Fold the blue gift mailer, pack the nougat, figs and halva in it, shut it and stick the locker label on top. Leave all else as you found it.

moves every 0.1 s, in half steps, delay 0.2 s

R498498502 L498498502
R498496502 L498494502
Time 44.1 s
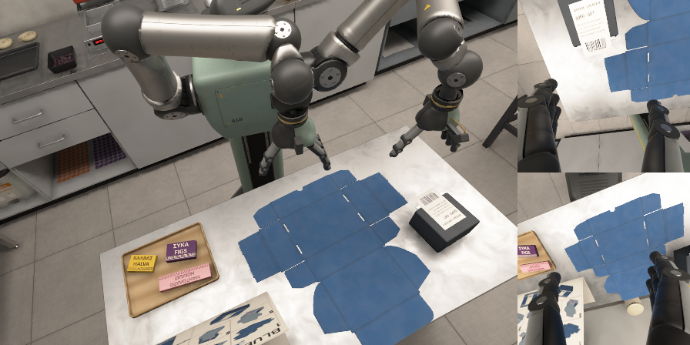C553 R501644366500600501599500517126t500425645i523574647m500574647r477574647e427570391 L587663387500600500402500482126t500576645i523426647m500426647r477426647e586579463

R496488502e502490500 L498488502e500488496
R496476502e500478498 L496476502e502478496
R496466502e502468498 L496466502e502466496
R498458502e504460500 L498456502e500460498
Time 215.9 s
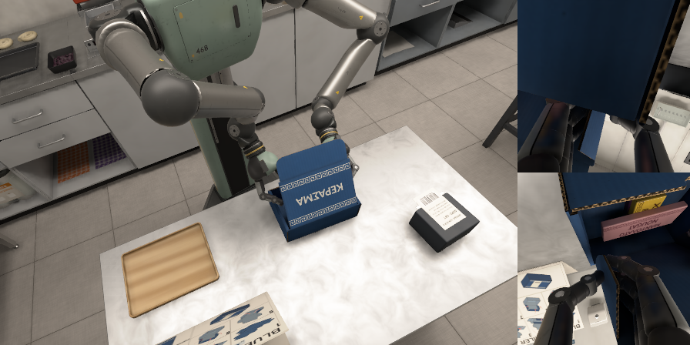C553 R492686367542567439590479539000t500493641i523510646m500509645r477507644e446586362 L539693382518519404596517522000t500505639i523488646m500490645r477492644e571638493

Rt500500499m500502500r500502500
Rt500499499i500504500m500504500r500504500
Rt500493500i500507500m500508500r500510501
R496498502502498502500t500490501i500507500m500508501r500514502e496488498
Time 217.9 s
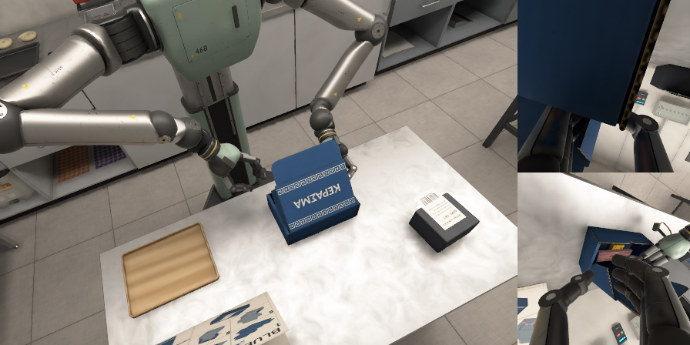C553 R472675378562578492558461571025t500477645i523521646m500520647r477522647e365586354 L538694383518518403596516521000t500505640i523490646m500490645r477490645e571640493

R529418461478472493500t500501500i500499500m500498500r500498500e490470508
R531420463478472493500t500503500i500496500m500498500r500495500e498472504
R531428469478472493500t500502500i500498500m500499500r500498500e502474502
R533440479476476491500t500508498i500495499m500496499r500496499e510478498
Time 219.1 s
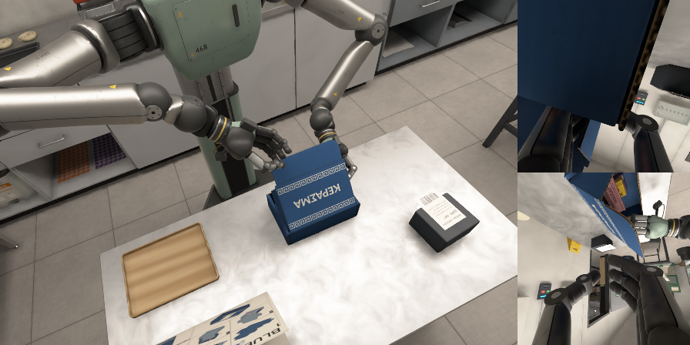C553 R494641369578562493504507600012t500485644i523515647m500515646r477515647e367578354 L538694383518518403596516521000t500504640i523490646m500490646r477490645e571639493

R551492525468484491500e554504483
R555496527468484493500e566504484
R557500531466484493500i500499500r500499500e572510484
R559500530466486493500e578508488
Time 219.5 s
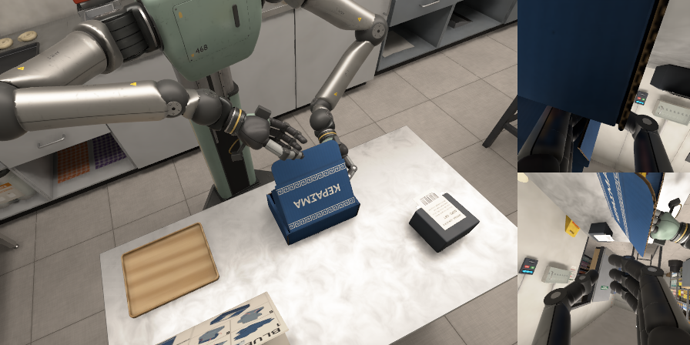C553 R504639373583554489492531595014t500483645i523516647m500516647r477516647e377577351 L538694383518518403596516521000t500504640i523490646m500490646r477490645e571639493

R561502530466486495500 Lt500487493i500507497
R559502530468486495500
R561500532466484493500t500501500m500499500
R561502530466484493500
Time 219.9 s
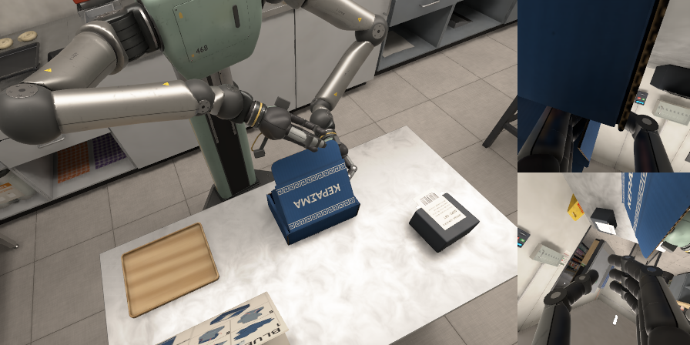C553 R518639379587548486484554583015t500483645i523515647m500516647r477515647e393578349 L538695383518518403596516521000t500504640i523490646m500490646r477490645e571640493

R559502528468486493500e570512504
R543500523476490495500e552508505
R516498512488494498500e524506503
Re500500500
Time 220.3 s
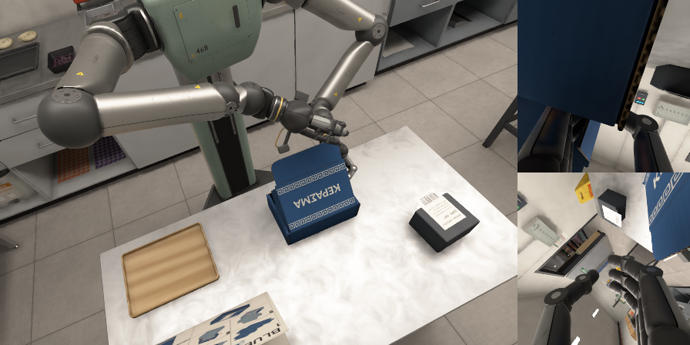C553 R531640386591539485479573565013t500484645i523515647m500515646r477515647e409581349 L538695383518518403596516521000t500504640i523490646m500490646r477490645e571640493

hold
R496498500
hold
R496502506 L496500500
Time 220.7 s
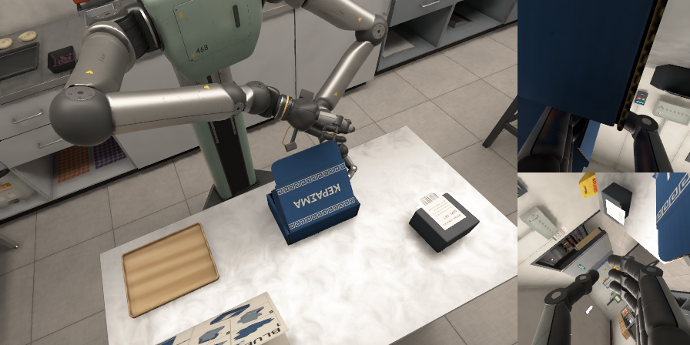C553 R534640387591538486478577560013t500484645i523515647m500515646r477515647e412582349 L538695383518518403596516521000t500504640i523490646m500490646r477490645e571640493

R490506512500498500500 L496496498
R486508518500496500500 L498492496
R484506518 L498490496
R486514512500498500500
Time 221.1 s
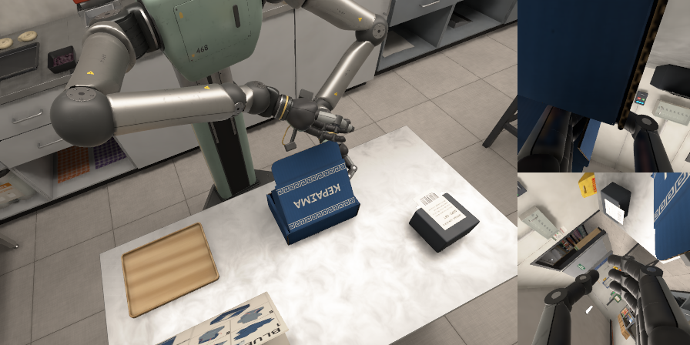C553 R533640388591538486477577560013t500484645i523515647m500515646r477515647e412582349 L538694383518518403596516521000t500504640i523490646m500490646r477490645e571639493

R492528504 L498494498
R494534504 Lt500492496i500503499m500508497r500506498
R492532508 Lt500493497m500507497
R490532514
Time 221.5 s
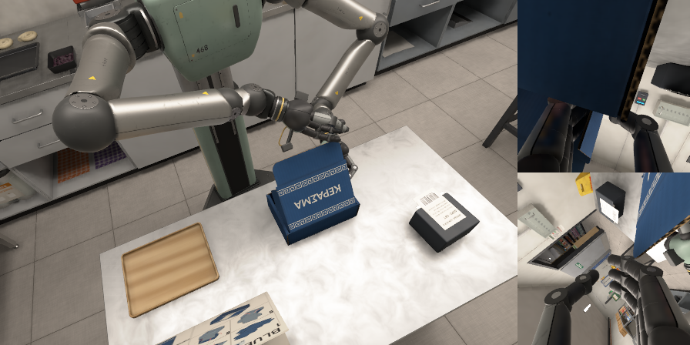C553 R531644391592538488476577560013t500484645i523515647m500515646r477515647e411586349 L538693382518519403596516521000t500504640i523490646m500490646r477490646e571639493

R488534518498498498500 L496496500498500500500t500492496i500504499m500508496
R487540520494498496500i500504501e514538502 Lt500489495i500505499m500509496r500508497
R487546520490500496500i500505501e520546505 Lt500487493i500506498m500511496r500509497
R487548520486500494500i500506501e514572508 L498494502t500485491i500507497m500512495r500510496
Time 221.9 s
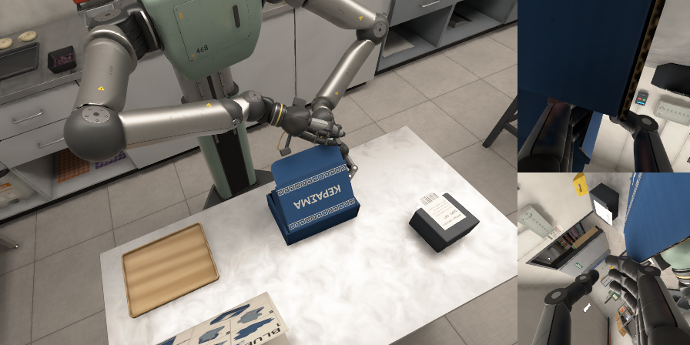C553 R530650394592538488476577559013t500484645i523511646m500515646r477515647e412592348 L538694382518519403597516521000t500505640i523489646m500490646r477489646e571639493

R484552518482500492500i500507502e504596512
R482552508490500496500e488594512 Lt500485491i500508497r500512495
R484550498506500502500i500507502e468564507
R490538492512500504500i500508502e468536503
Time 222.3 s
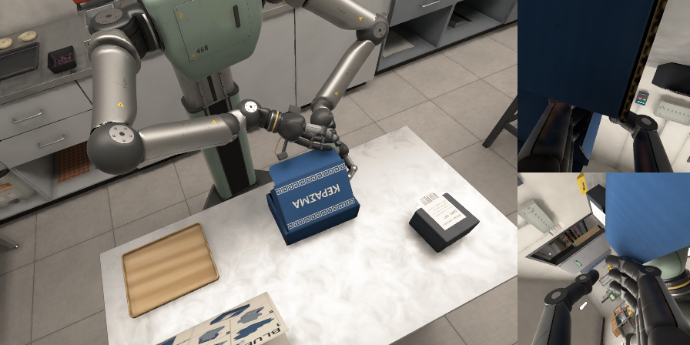C553 R528660398593534485479583552013t500484645i523512646m500515646r477515647e415606350 L538693382518518403597516521000t500504640i523490646m500490646r477489646e571639493

R494520494
Ri500509502
hold
Ri500511503
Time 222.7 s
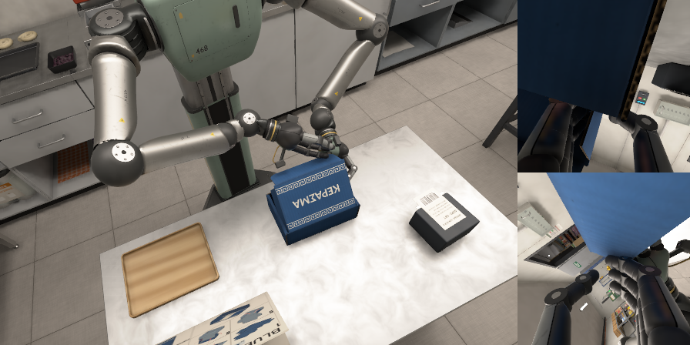C553 R526667397593535487478580556013t500484645i523511645m500515646r477515647e410614351 L538693382518518403597516521000t500504640i523490646m500490646r477490646e571639493

Ri500511503
Ri500512503
Ri500512504 L498492504
Ri500513504
hold
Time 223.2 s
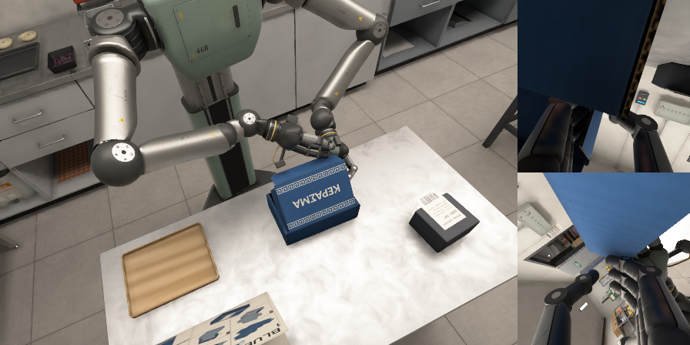C553 R526667397593535487478580556013t500484645i523512645m500515646r477515647e410614351 L538693382518518403597516521000t500504640i523490646m500490646r477490646e571639493

Ri500514504 L496494502
Ri500515504
Lt500488493i500505498m500510496r500509497
Ri500516505 L498494502t500495498i500502500m500504499r500503499
L500494502t500501500i500499500m500499500r500499500
Ri500517505
Ri500517505 Lm500499499r500500499
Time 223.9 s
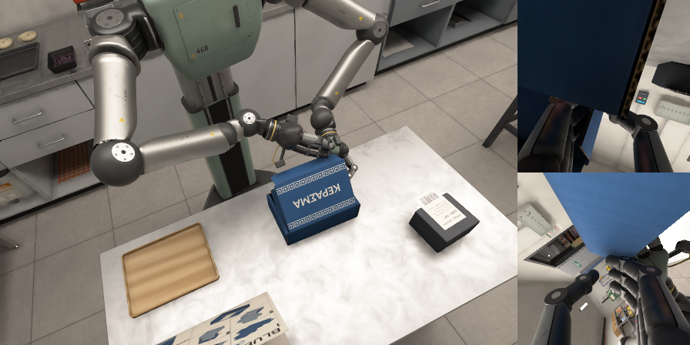C553 R526667397593535487478580556013t500484645i523512645m500515646r477515647e410614351 L538693383518518403597516521000t500504640i523490647m500490646r477489646e571639493

Ri500516504 Lt500500499i500498500r500500499
Lt500502500i500497500m500497500r500498500
L496500504t500508501i500492500m500493500r500493500
Ri500516504 L496504508t500513502i500492500m500493501r500491500
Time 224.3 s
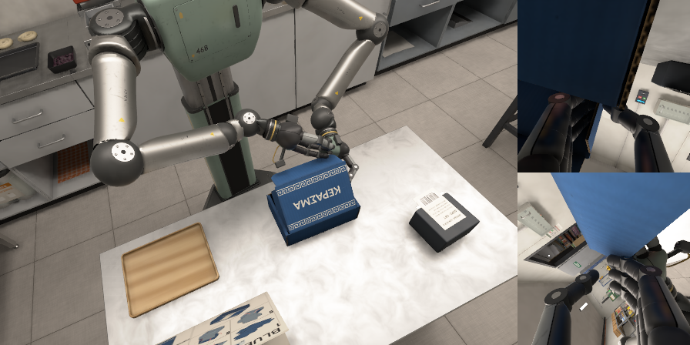C553 R526667397593535487478580556013t500484645i523514647m500515646r477515647e410614351 L538693382518517403597515521001t500507641i523489647m500488646r477487646e571639493

Ri500516503 L496506508t500515503m500494501r500491500
L496504512t500509502i500499500m500499500r500495500
L489500544t500505502i500498500m500497500r500494500
Ri500512503 L482494580504502500500t500502501i500498500r500495500e507486546
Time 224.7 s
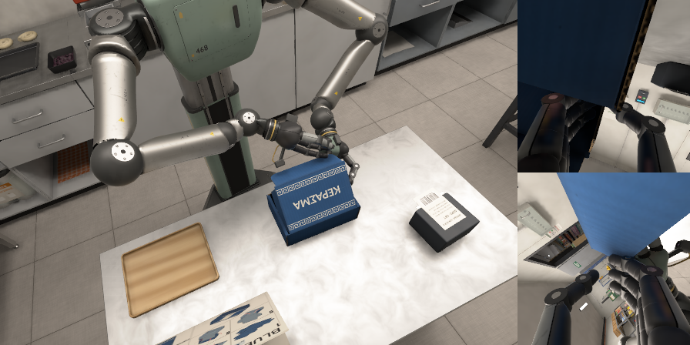C553 R526667398593536487477580556013t500484645i523517648m500515646r477515647e410614351 L538693383518517403597516521018t500517643i523482647m500482646r477481646e571639494

Ri500510502 L477488601506504498500e514474560
Ri500508502 L481482599510508496500t500501500i500498500m500498500r500496500e518460566
Ri500506502 L502486570514518496500r500498501
Ri500503501 L525488541516528496500t500501500i500499500r500500501
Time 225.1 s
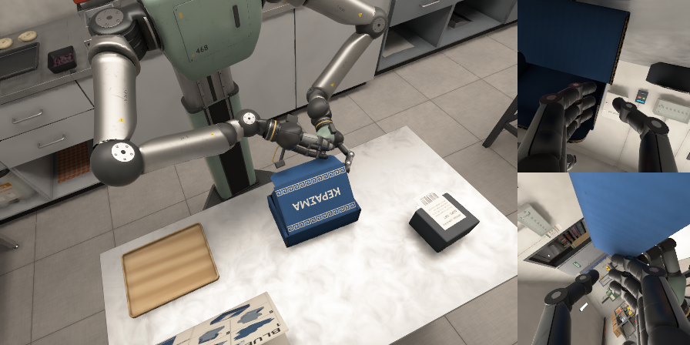C553 R526667397592536487477580556013t500484645i523520648m500515646r477515647e410614351 L535692397516519403597515519025t500522645i523480647m500480647r477476646e572637502

Ri500501500 L537492523520532497500i500499500m500499500r500503500
Ri500499500 L540496515522532499500r500504500
Ri500498499 L542496501524530501500
Ri500497499 L544498487526524505500
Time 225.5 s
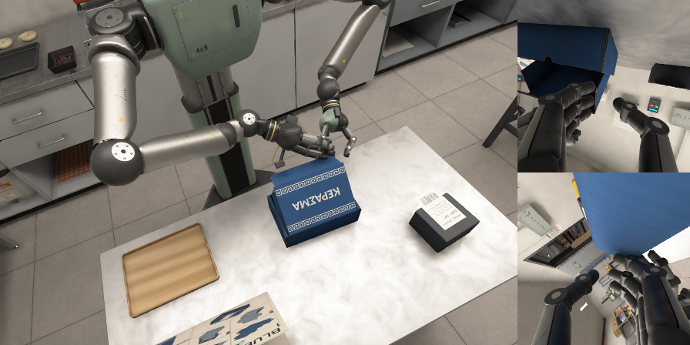C553 R526668397592536487477580556013t500484645i523523649m500515646r477515647e410614351 L538690408501530405599510504027t500523645i523478647m500478647r477474647e578619517

Ri500496499 L539500463530514513500
Ri500496499 L532504441533502519500
Ri500496499 L528506429531496521500
Ri500497499 L526506425531494521500r500501500e518494422
